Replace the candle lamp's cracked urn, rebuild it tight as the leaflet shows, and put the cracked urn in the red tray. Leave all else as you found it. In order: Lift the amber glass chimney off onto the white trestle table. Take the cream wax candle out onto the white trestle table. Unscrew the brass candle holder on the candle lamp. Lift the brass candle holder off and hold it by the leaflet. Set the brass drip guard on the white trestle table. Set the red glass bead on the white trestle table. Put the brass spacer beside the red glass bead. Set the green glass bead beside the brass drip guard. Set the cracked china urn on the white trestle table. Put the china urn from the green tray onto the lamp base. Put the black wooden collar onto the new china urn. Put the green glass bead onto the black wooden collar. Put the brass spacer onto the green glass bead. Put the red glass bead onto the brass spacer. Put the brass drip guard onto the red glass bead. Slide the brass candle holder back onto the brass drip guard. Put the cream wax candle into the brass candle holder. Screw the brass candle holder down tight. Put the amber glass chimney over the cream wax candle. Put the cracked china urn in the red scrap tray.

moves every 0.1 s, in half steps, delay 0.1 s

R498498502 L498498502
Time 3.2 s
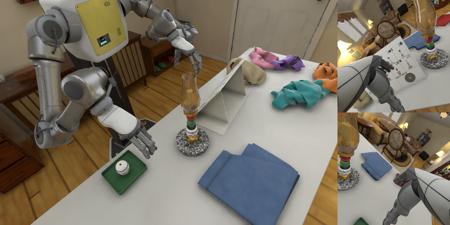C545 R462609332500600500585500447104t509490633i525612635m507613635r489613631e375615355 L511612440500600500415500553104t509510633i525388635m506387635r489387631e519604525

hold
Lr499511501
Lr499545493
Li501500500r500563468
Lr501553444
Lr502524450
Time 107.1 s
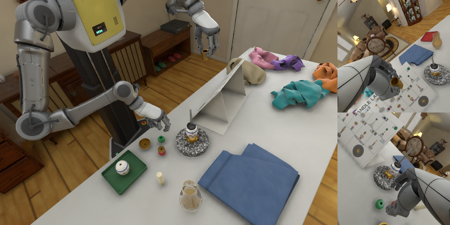C545 R472640378501600500594499465058t513514634i525588636m506588636r489544571e367601354 L531584421500600500434500575020t516468634i526430635m507433635r489453560e541541526

R526404496508500499500e549472465 Lt493482494
R547414493514500497500e559472466 Lt493482494
R567430487521500493500 Lt493482494
R581444484527500490500 Lt493482494
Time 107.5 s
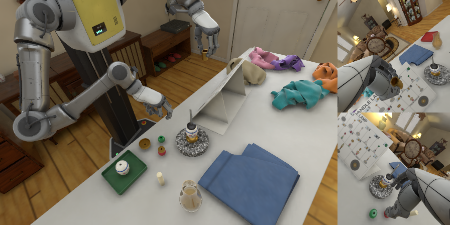C545 R478623378502600506594500465062t512512634i525590636m506590636r489544571e375596349 L531584421500600500434500575020t516468634i526430635m507433635r489453560e541541526

R585450484529500488500 Lt493482494
R585454484529500488500 Lt493482494
R582460482529500488500 Lt493482494
R571474485525502490500 Lt493482494
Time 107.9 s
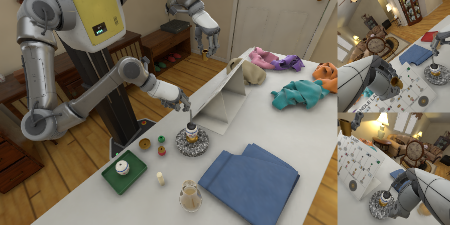C545 R499611374510595529594501466062t512512634i525590636m506590636r489544571e390592345 L531584421500600500434500575020t516468634i526430635m507433635r489453560e541541526

R551498490515502493500 Lt493482494
R528512496506500494500 Lt493482494
R510510501 Lt493482494
R500502500 Lt493482494
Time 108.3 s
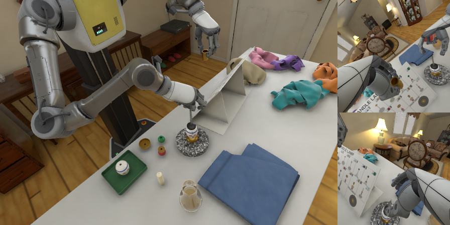C545 R510610372514591539594500466062t512512634i525590636m506590636r489544571e395593347 L531584421500600500434500575020t516468634i526430635m507433635r489453560e541541526

Lt493482494
Lt493482494
Lt493482494
R498500502 Lt493482494
R498518502 Lt493482494
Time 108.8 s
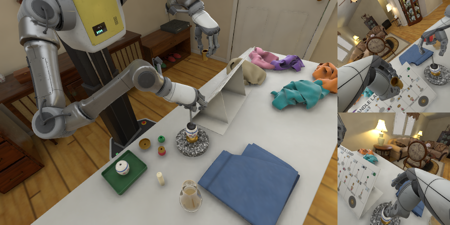C545 R510610372514591538594500466062t512512634i525590636m506590636r489544571e395593347 L531584421500600500434500575020t516468634i526430635m507433635r489453560e541541526

R498542502 Lt493482494
R498562502 Lt493482494
R498574502 Lt493482494
R498580502500502500500 Lt493482494
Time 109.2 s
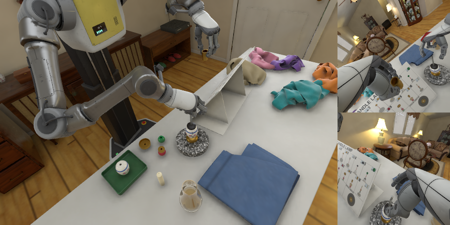C545 R510621372514591538594500466062t512512634i525590636m506590636r489544571e392598351 L531584421500600500434500575020t516468634i526430635m507433635r489453560e541541526

R498578502 Lt493482494
R498578502 Lt493482494
R498578500 Lt493482494
R498570502 Lt493482494
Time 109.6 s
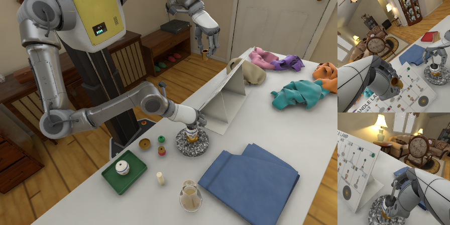C545 R510639372514591539594500465062t512512634i525590636m506590636r489544571e390604357 L531584421500600500434500575020t516468634i526430635m507433635r489453560e541541526

R498554502t501503500m500498500 Lt493481494
R498534502t501506500i500497500m500495500 Lt493481494
R498516502t501506500i500496500m500494500 Lt493482494
R498504502t501505500m500494500 Lt493482494
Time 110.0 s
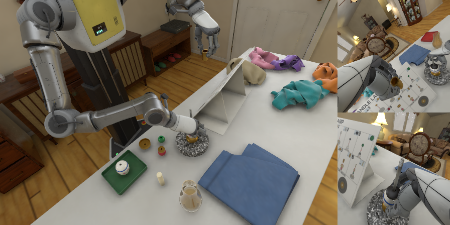C545 R510650372514591539594500465057t513515634i525589636m506587636r489544571e389606360 L531584421500600500434500575020t516468634i526430635m507433635r489453560e541541526

Rt500499500i500495500m500494500 Lt493482494
Ri500494500m500494500 Lt493481494
Rm500499499 Lt493481494
Ri500494500 Lt493481494
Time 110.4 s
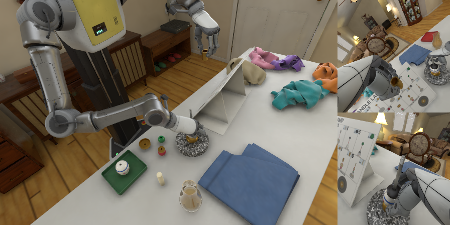C545 R509650372514591538594500465052t513515634i525583636m506582636r489544571e389607360 L531584421500600500434500575020t516468634i526430635m507433635r489453560e541541526

Ri500493499 Lt493482494
Rt500505499i500497499m500496499 Lt493482494
Rt501513499i499494499m500493499r500500497 Lt493481494
Rt501519497i499491498m500491498 Lt493481494
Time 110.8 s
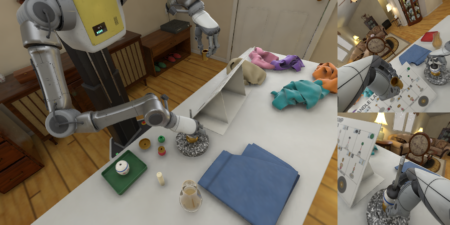C545 R510650372514591538594500465049t513515634i526580636m506581635r489544571e389607360 L531584421500600500434500575020t516468634i526430635m507433635r489453560e541541526

Rt501518498r500500497 Lt493481494
Rt501518497i499489498m500490498r500500497 Lt493481494
Rt501518497r500500497 Lt493481494
R498488500t501518497r500500497 Lt493481494
R498466500t501518497r500501497 Lt493481494
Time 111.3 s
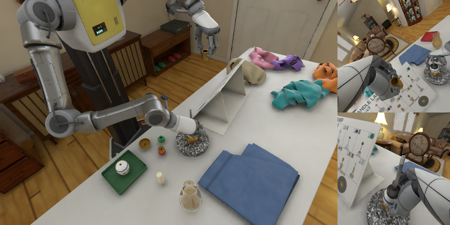C545 R509650372514591538594500465048t513516634i526580636m507581635r489544566e389606360 L531584421500600500434500575020t516468634i526430635m507432635r489453560e541541526

R498444502t501518497r500501497 Lt493481494
R498432502t501518497r500501497 Lt493481494
R498428502t501518497e512474471 Lt493481494
R498428502t501518497r500501498 Lt493481494
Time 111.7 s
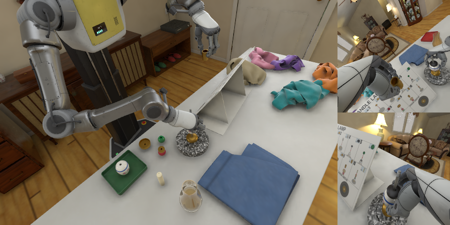C545 R510638372515591538594500465048t513516634i526580636m507581635r489545562e390603355 L531584421500600500434500575020t516468634i526430635m507432635r489453560e541541526

R498428500t501518497 Lt493481494
R498428500t501518497r499501499 Lt493481494
R498428502t501518497 Lt493481494
R498428502t501518497m500490497 Lt493481494
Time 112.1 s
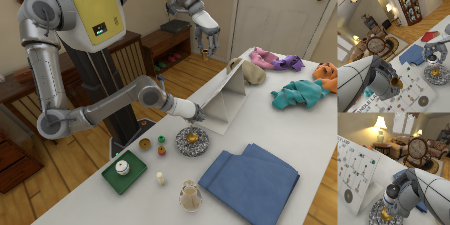C545 R510625372515591538594500465048t513516634i526580636m507581636r489546560e392599352 L531584421500600500434500575020t516468634i526430635m507432635r489453560e541541526

R498428500t501518497 Lt493481494
R498428500t501518497 Lt493481494
R494430496t501518497 Lt493481494
R488436477500502500500t501519497 Lt493481494
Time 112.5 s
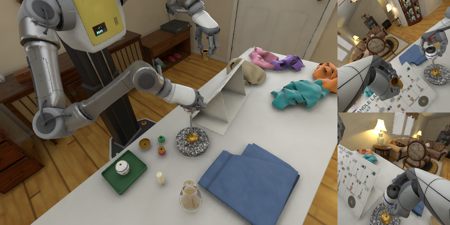C545 R509608372515591538594500465048t513516634i526579636m507580635r488546560e395591345 L531584421500600500434500575020t516468634i526430635m507432635r489453560e541541526

R479456456500506500500t501519497 Lt493481494
R469504436500510500500t501519497 Lt493481494
R461542425500512500500t501519497 Lt493481494
R460556421500512500500t501519497 Lt493481494
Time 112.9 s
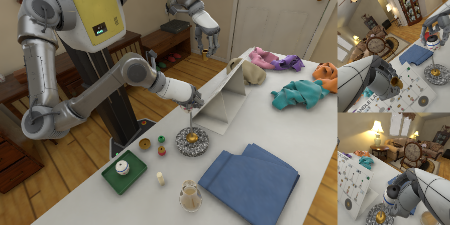C545 R504604361517591537591500459048t513516634i526579636m507580635r488546560e387589342 L531584421500600500434500575020t516468634i526430635m507432635r489453560e541541526

R462558421500512500500t501519497 Lt493481494
R463558425500514500500t501519497 Lt493481493
R467560431500512500500t501519497 Lt493481493
R474562446498510500500t501519497 Lt493481494
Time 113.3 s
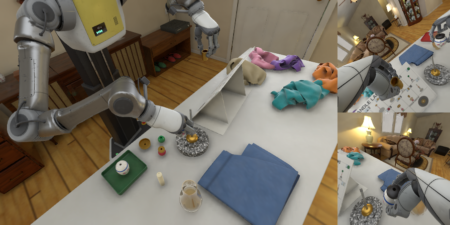C545 R496617343520591536587500451048t513516634i526579636m507580635r488546560e376590344 L531584421500600500434500575020t516467633i526430635m507432635r489453560e541541526

R481564464498508500500t501519497 Lt493482494
R487562481t501519497 Lt493482494
R493560491t501519497 Lt493482494i498511497
R498560498t501519497 Lt493482494
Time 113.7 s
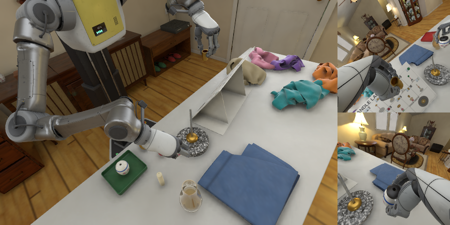C545 R493632336521591535585500448048t513516634i526579636m507580635r488546560e373594347 L531584421500600500434500575020t516467633i526429635m507432635r489453560e541541526

R500562502t502519497 Lt493482494
R498562502t502519497 Lt493482494
R498562504t502519497 Lt493482494
R498560504t502519497 Lt493482494
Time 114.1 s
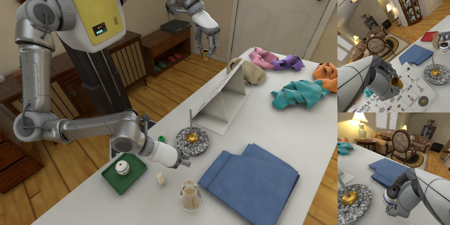C545 R493646335521591535585500448048t513516634i526579636m507580635r488546560e374599352 L531584421500600500434500575020t516467633i526429635m507432635r489453560e541541526

R500558502t502519497 Lt493482494
R500554502t502519497 Lt493482494
R498540502t502519497 Lt493482494
R498518502t502519497 Lt493482494
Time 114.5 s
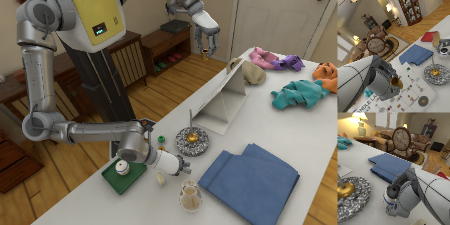C545 R493659336521591535585500448048t513516634i526579636m507580635r488546560e376603355 L531584421500600500434500575020t516467633i526429635m507432635r489453560e541541526

Rt502519497 Lt493482494
Rt502519497 Lt493482494
Rt502519497 Lt493482494
R498498502t502519497 Lt493482494
R500500502498500502500t502519497 Lt493482494
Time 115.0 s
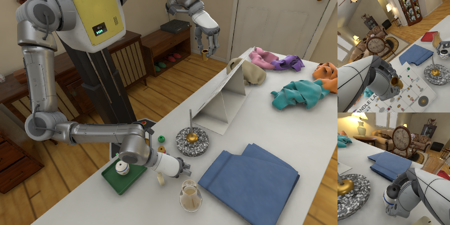C545 R493661335521591535585500447048t513516634i526579636m507580635r488546560e376603356 L531584421500600500434500575020t516467633i526429635m507432635r489453560e541541526

R500504504t502519497 Lt493482494
R500506504t502519497 Lt493482494
R498508502t501511499i499494499m500494498 Lt493482494
R498506502t500502500i500499500m500499500 Lt493482494
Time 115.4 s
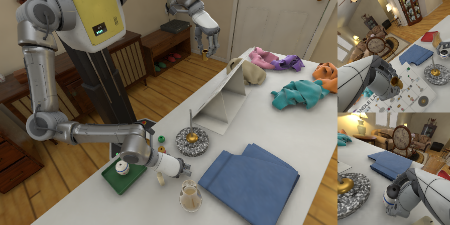C545 R493662336521592534585500447048t513516634i526579636m507580635r488546560e376604356 L531584421500600500434500575020t516467633i526429635m507432635r489453560e541541526

R498504502t500499500i500501500m500501500 Lt493482494
Lt493482494
Ri500501500m500501500 Lt493482494
R500498502t500499500i500501500m500501500 Lt493482494
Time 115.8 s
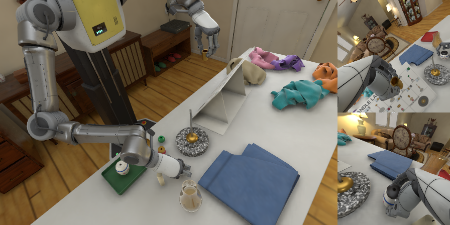C545 R493663336521592534585500447052t512513634i526581636m507582635r488546560e376604357 L531584421500600500434500575020t516467633i526429635m507432635r489453560e541541526

Rt499496500i500504500m500504500 Lt493482494
Rt499493500i500510500m500509500r500498504 Lt493482494
Rt499495500r501499506 Lt493482494
Rt500499500m500504500r501499506 Lt493482494
R498488502t500502500i499501500m500501500r500499506 Lt493482494
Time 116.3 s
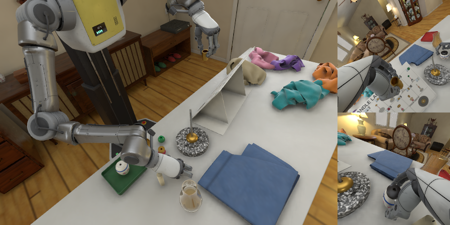C545 R493663336521592534585500447066t512508634i526590636m507590635r489545565e377604357 L531584421500600500434500575020t516467633i526429635m507432635r489453560e541541526

R498464502t501503500r500499505 Lt493482494
R498442502 Lt493482494
R498430502 Lt493482494
R484430503r500500501 Lt493482494
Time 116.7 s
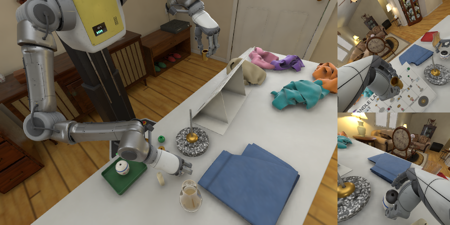C545 R493655336521592534585500447064t512510634i525590636m507591635r489544571e375603355 L531584421500600500434500575020t516467633i526429635m507432635r489453560e541541526

R450442504 Lt493482494
R415460506e419470486 Lt493482494
R395480508e402468495 Lt493482494
R387496508 Lt493482494
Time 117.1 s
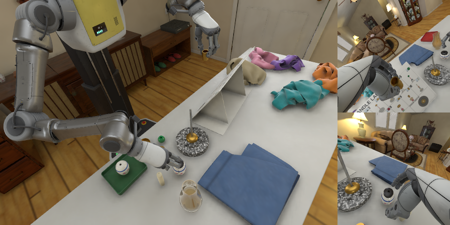C545 R480644336521592533585500447064t512511634i525590636m507591635r489544571e363597352 L531584421500600500434500576020t516467633i526429635m507432635r489453560e541541526

R387502508 Lt493482494
R389502508502500500500 Lt493482494
R389500508 Lt493482494
R389502508 Lt493482494
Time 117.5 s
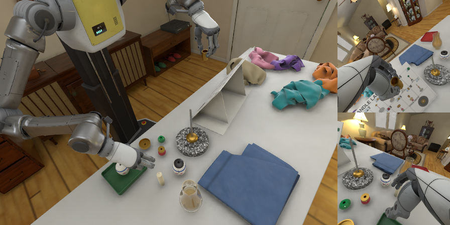C545 R456644338521592533585500447064t512511634i525590636m507591635r489544571e340590355 L531584421500600500434500575020t516467633i526429635m507432635r489453560e541541526

R391506508502500500500 Lt493482494
R405514507 Lt493482494
R433524505 Lt493482494
R462528505 Lt493482494
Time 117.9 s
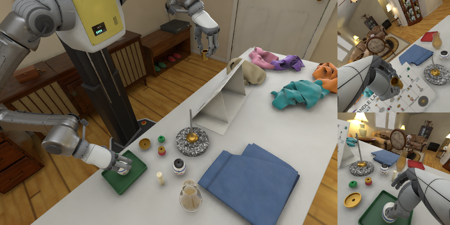C545 R433647339522591534585500447064t512511634i525590636m507591635r489544571e319578361 L531584421500600500434500575020t516467633i526429635m507432635r489453560e541541526

R484516503 Lt493482494
R496504502 Lt493482494
Lt493482494
Lt493482494
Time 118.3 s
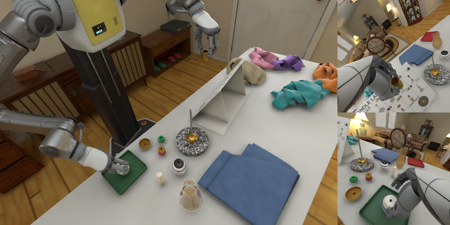C545 R431649339521591534585500447064t512511634i525590636m507591635r489544571e318577361 L531584421500600500434500575020t516467633i526429635m507432635r489453560e541541526

Lt493482494
Lt493482494
R500498504 Lt493482494
Lt493482494
Lt493482494
Lt493482494
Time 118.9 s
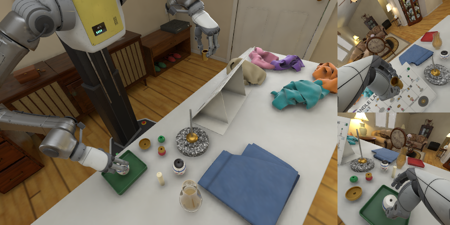C545 R431649339521591534585500447064t512511634i525590636m507591635r489544571e318577361 L531584421500600500434500575020t516467633i526429635m507432635r489453560e541541526

Lt493482494
R500500504 Lt493482494
R500518502 Lt493482494
R498540502500498498500 Lt493482494
R498550502 Lt493482494
R500548502t500501500m500499500 Lt493482494
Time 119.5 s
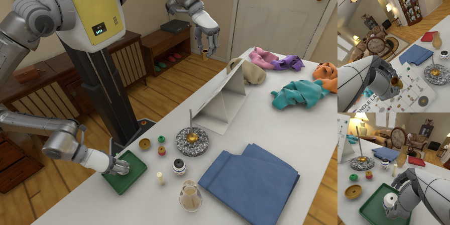C545 R431656339522591535585500448064t512511634i525590636m507591635r489544571e320581362 L531584421500600500434500575020t516467633i526429635m507432635r489453560e541541526

R500532502t501505500i500496500m500495500 Lt493482494
R498516502 Lt493482494
R500504502t501505500i500496500m500495500 Lt493482494
Rt501504500i500495500m500495500 Lt493482494
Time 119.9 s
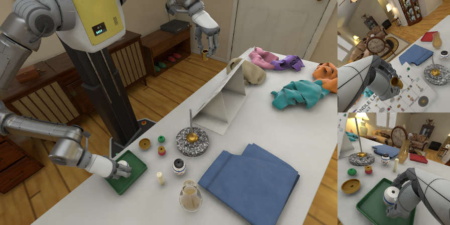C545 R431662339522591535585500448055t513515634i525587636m507586635r489544571e322583363 L531584421500600500434500575020t516467633i526429635m507432635r489453560e541541526

R500498502t501504501i500495500m500495500 Lt493482494
Rt500499500i500495500m500499500 Lt493482494
Rt500501500i500499500m500499500 Lt493482494
Rt501508499i500497499m500496499r500500499 Lt493482494
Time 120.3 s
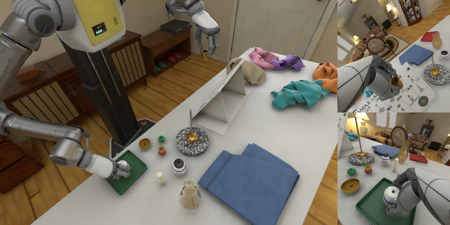C545 R431662339522591535585500448052t513515634i525582636m507584636r489544571e322583363 L531584421500600500434500575020t516467633i526429635m507432635r489453560e541541526

Rt501516498i500494499m500493498r500500497 Lt493482494i498512496
Rt501519497i499492498m500491497 Lt493482494
Rt501518497i499492499r500500497 Lt493482494
Rt501518497i499491499m500490498r500500497 Lt493482494
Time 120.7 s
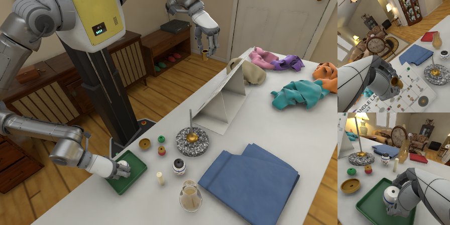C545 R431662339522591535585500448049t513517634i526582635m507583635r489544569e322583363 L531584421500600500434500575020t516467633i526430635m507432635r489453560e541541526

R500496502t501518497r500500497 Lt493482494
R500478502t501518497r500500497 Lt493482494
R500452502t501518497m499491498r500501497 Lt493482494
R513430509t501518497r500501497 Lt493482494
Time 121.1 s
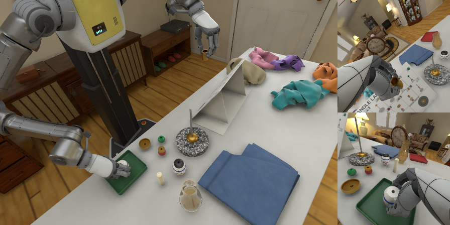C545 R431659339522591535585500447048t513517634i526582636m507582635r489544565e320581362 L531584421500600500434500575020t516467633i526430635m507432635r489453560e541541526

R531422518t501518497r500501497 Lt493482494
R552424526t501518497m500491498 Lt493482494
R572432533t501518497r500501498 Lt493482494
R582436536t501518497 Lt493482494
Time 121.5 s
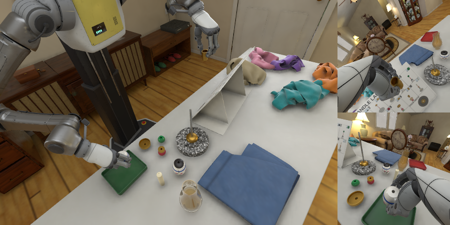C545 R440644343522591535585500447048t513518634i526582636m506582635r489545561e324583360 L531584421500600500434500575020t516467633i526430635m507432635r489453560e541541526

R582438536t501518497r500501499 Lt493482494
R579440538t501518497 Lt493482494
R579440538t501518497 Lt493482494
R581438538t501518497 Lt493482494
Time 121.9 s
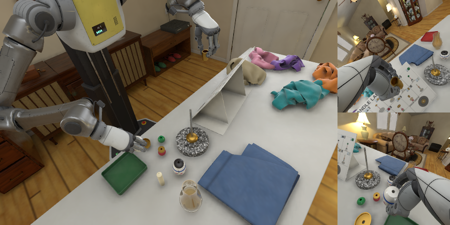C545 R458631351522591535585500447048t513518634i526582636m506582635r489546560e339590355 L531584421500600500434500575020t516467633i526430635m507432635r489453560e541541526

R579440538t501518497 Lt493482494
R581440538t501518497 Lt493482494
R581440538t501518497 Lt493482494
R579440538t501518497 Lt493482494
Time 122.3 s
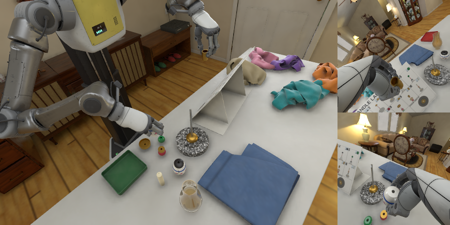C545 R476618358521591535585500447048t513518634i526582636m506582635r489546560e360595350 L531584421500600500434500575020t516467633i526430635m507432635r489453560e541541526

R579438538t501518497 Lt493482494
R579438538t501518497 Lt493482494
R579440538t501518497 Lt493482494
R579448538t501518497 Lt493482494
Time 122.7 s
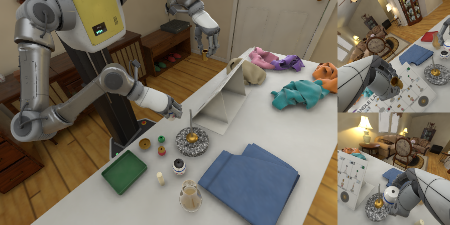C545 R494606366521591535585500447048t513518634i526582636m506582635r489546560e383595347 L531584421500600500434500575020t516467633i526430635m507432635r489453560e541541526

R576460536t501518497 Lt493482494
R554490526t501518497 Lt493482494
R529522516t501518497 Lt493482494
R510524507t501518497 Lt493482494
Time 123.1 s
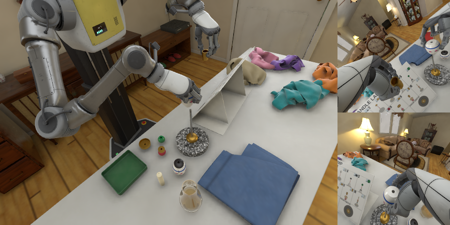C545 R508600372521591535585500448048t513518634i526582636m507582635r489546560e397594348 L531584421500600500434500575020t516467633i526430635m507432635r489453560e541541526

Rt501518497 Lt493482494
Rt501518497i499491498 Lt493482494
Rt501518497 Lt493482494
Rt501518497 Lt493482494
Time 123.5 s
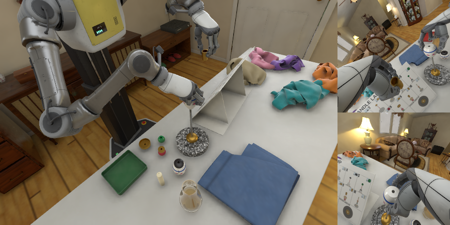C545 R509603372522591535585500448048t513518634i526582636m507582635r489546560e398595350 L531584421500600500434500575020t516467633i526430635m507432635r489453560e541541526

Rt501518497 Lt493482494
Rt501518497 Lt493482494
R496498500t501519497 Lt493482494
Rt501519497 Lt493482494
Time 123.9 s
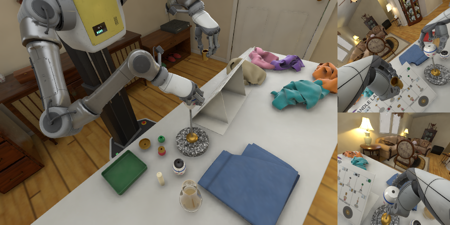C545 R510604372522591535585500448048t513517634i526581635m507582635r489546560e398595350 L531584421500600500434500575020t516467633i526430635m507432635r489453560e541541526

Rt501518497 Lt493482494
Rt501519497 Lt493482494
Rt501519497 Lt493482494
R498498502t501519497 Lt493482494
R498502502498500504500t501519497 Lt493482494
R498506502496500506500t501519497 Lt493482494
R498510502t501519497 Lt493482494
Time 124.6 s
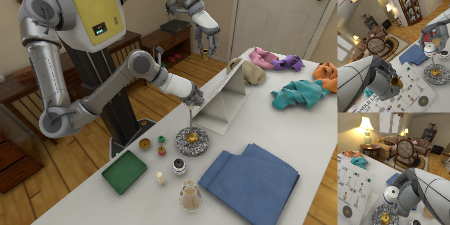C545 R509604372521592534585500448048t513517634i526581635m507582635r489546560e398595350 L531584421500600500434500575020t516467633i526430635m507432635r489453560e541541526

R498512502t500519497 Lt493482494
R498514502t500519497m501492498 Lt493482494
R498520500t500519497 Lt493482494
R498532500t500519497 Lt493482494
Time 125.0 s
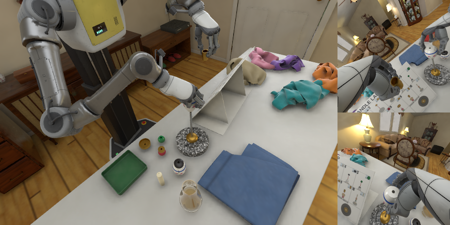C545 R509608372519592533585501448048t513517634i526581635m507582635r489546560e397597351 L531584421500600500434500575020t516467633i526430635m507432635r489453560e541541526

R498542502t500519497i498491499 Lt493482494
R498548502t501519497 Lt493482494
R498554502t501519497 Lt493482494
R498556502t501519497 Lt493482494
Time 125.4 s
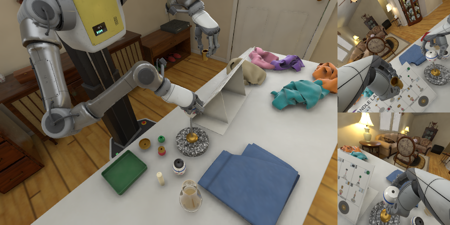C545 R509618372519592533585501448048t513517634i525581635m507582635r489546560e394601354 L531584421500600500434500575020t516467633i526430635m507432635r489453560e541541526

R498558502t501519497 Lt493482494
R498556502t501519497 Lt493482494
R498556502t501519497 Lt493482494
R498556502t501519497 Lt493482494
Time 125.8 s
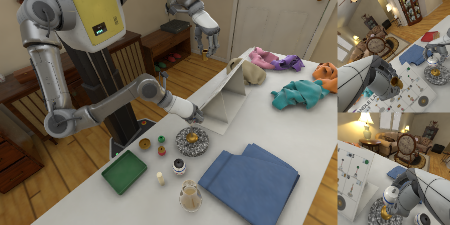C545 R509630372519592533585501448048t513517634i525581636m507582635r489546560e392604358 L531584421500600500434500575020t516467633i526430635m507432635r489453560e541541526

R498556502t501519497 Lt493482494
R498556502t501519497e495514516 Lt493482494
R498552502t501519497e497512514 Lt493482494
R498542502t501519497e499510514 Lt493482494
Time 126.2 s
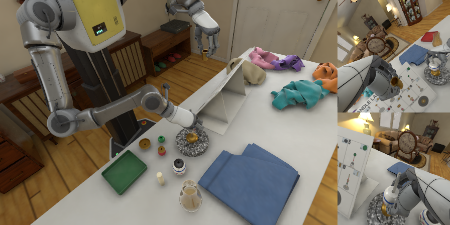C545 R509644372519592533585501448048t513517634i525582636m507582635r489546560e389608363 L531584421500600500434500575020t516467633i526430635m507432635r489453560e541541526

R498528502t500511499i499495500m500495499e501508512 Lt493482494
R498516502t500502500i500499500m500499500e502504506 Lt493482494
R498506502t500499500i500501500m500501500 Lt493482494
Lt493481494
